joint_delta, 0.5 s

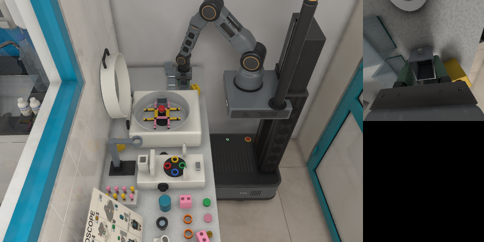R joints 21 40 122 0 18 73, 403 -130 38, 0 0 -100, -100 7 0, 44. Torso joints 557. Base. Camera 417 1229 1228, 0 -67 -75, -100 0 0

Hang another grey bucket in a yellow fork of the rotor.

R497393524499584505490 B500500500
